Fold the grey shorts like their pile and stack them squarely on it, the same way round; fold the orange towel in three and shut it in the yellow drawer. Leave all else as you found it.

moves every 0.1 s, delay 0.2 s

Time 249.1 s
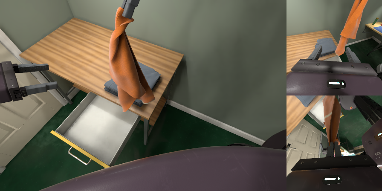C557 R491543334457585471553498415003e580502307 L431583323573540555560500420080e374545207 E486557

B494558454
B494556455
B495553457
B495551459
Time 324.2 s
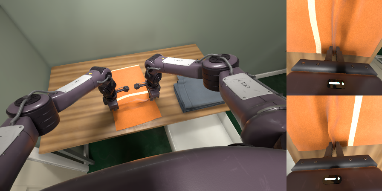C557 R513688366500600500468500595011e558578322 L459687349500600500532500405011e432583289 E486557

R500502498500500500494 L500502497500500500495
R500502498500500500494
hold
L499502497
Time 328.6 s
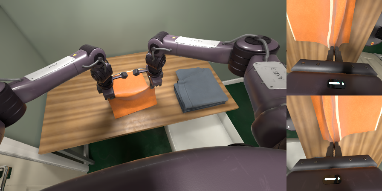C557 R513657367497600509469490595005e574565323 L459657350497600509531509405004e416571288 E486557

hold
R499499499501500500500 L500499499501500500500
hold
hold
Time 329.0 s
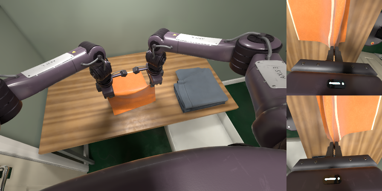C557 R513655368497600509469491595005e574563324 L459655350497600509531509405004e416568288 E486557

hold
hold
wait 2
R500487498502501501500 L499487499503500501500e497487502
R500474498505501501500 L499474499505501501500e493475503
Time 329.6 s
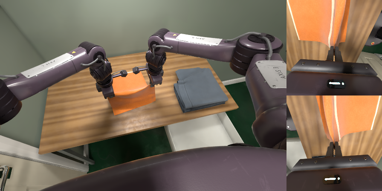C557 R513655368497599510469490595005e574563324 L459655350497599510531510405004e415568288 E486557

R500469497506501502500 L499469498505501501500e494471503
R499471496505501502500 L499470497505500502500e494470501
R499472497505500501500e507487499 L498471498505500502500e494476500
R498472497505500501500e506482500 L497473498505501502500e495479498
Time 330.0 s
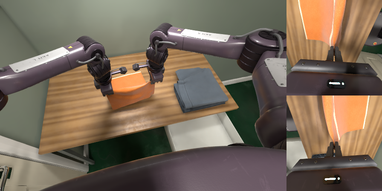C557 R513647367495599515471484594005e579560323 L459647350496599515530516406004e412559288 E486557

R498472496505501502500e506480499 L498474498505501501500e496478499
R498473495505501502500e506479499 L498473497505501501500e495479497
R498473495506501502500e504480499 L498473496506501502500e495480496
R498474494506501501500e504485498 L498474495506500502500e497478496
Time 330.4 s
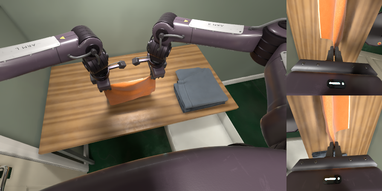C557 R512635366493597523472476593005e583553322 L458635350493597523528524407004e409548288 E486557

R498475494505501501500e503485498 L497474496505500502500e498474495
R498475495505501502500e503482497 L497475496505501501500e497476494
R498476495506500502500e504484497 L498476496506501501500e496482493
R497476494507500502500e504485496 L497476495507500502500e495486493
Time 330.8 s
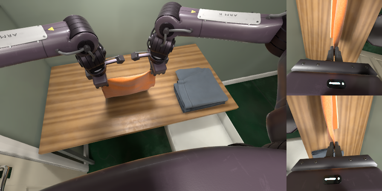C557 R512623364491595531474468591005e586544321 L457623349491595531527532409004e407537285 E486557

R497476492507501502500e503484496 L496476494507500502500e498483493
R497476491507500501500e502485496 L497477493507500502500e497479491
R497477491507500501500e501485496 L496477491507500502500e497481491
R496478491507501502500e500483496 L496477491507501502500e497481489
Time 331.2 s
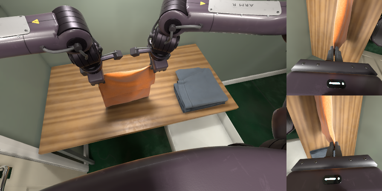C557 R511613362488591540476459588005e589537318 L456613347489591540525541413004e404529281 E486557

R495478490507501502500e500484496 L496478491507501502500e498479488
R495478489507500502500e499484496 L495478490507500502500e498482488
R495478488507500502500e497481495 L495478489507500502500e497482487
R495479488507500502500e495479494 L495479488507500502500e499481486
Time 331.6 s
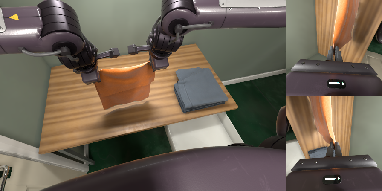C557 R509603359487586549477449583005e590529316 L455603344486586549523551417004e403519276 E486557

R494479487507500501500e494478494 L495480487507500502500e498484486
R495481488507500501500e493479494 L495482488506500502500
R497488492e495487496 L497488492504500501500
L499496497
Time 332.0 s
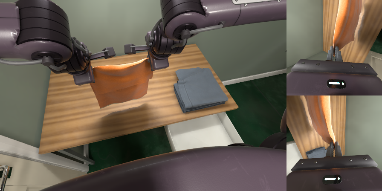C557 R507594354484580558479440577005e589520313 L452594339484580558522560423004e402511270 E486557

hold
hold
hold
R500499497501500501500
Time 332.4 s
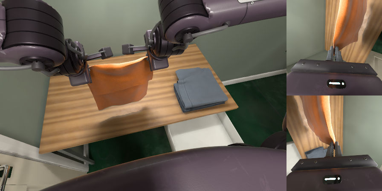C557 R506591353484578560479437575005e588517313 L452591338483578560521563425004e401510268 E486557

hold
L501499497
hold
R500499500
